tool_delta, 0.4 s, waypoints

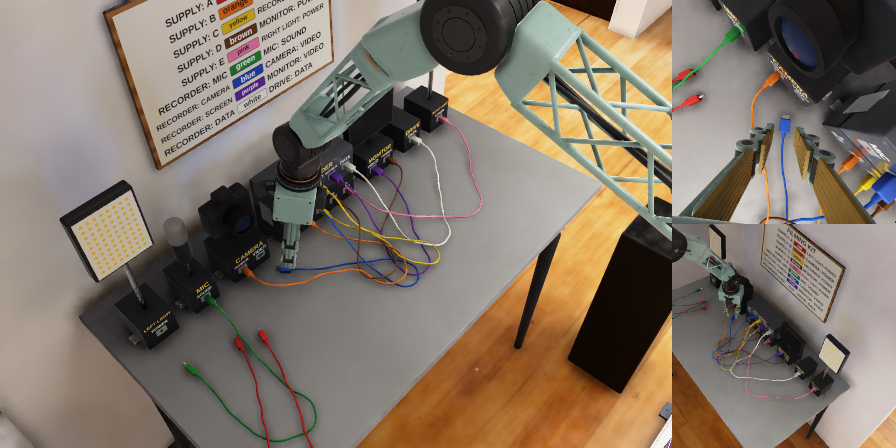R -154 1098 922, -17 99 1, 8 0 100, 36. Base. Camera 1168, -3 74 67, 100 4 0

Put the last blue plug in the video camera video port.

R499501541500501498500 B500500500
